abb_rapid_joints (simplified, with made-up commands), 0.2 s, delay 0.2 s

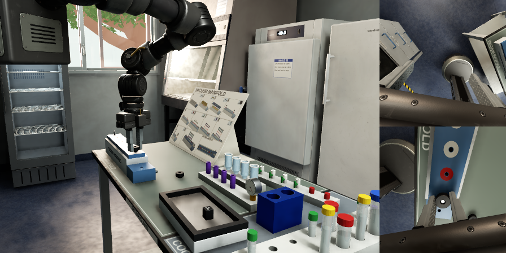R joints 82 29 -121 119 -62 -22 -70, 382 -212 95, 0 0 -100, 92 -40 0, 27. L joints -34 145 30 103 -60 37 145, 503 384 452, 0 0 -100, 0 -100 0, 110. Torso joints 864. Base. Camera -502 -669 362, 94 28 -20, 29 -96 0
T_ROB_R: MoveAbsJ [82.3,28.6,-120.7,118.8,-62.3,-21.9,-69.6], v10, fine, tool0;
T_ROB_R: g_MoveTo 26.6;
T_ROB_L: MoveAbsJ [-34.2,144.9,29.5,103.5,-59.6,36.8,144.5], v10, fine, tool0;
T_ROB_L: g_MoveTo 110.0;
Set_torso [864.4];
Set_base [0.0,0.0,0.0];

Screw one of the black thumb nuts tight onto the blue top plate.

T_ROB_R: MoveAbsJ [80.4,29.7,-117.4,118.9,-65.2,-22.3,-12.5], v80, fine, tool0;
T_ROB_R: g_MoveTo 16.7;
T_ROB_L: MoveAbsJ [-34.0,144.9,29.5,103.5,-59.7,36.9,144.5], v10, fine, tool0;
Set_torso [863.4];
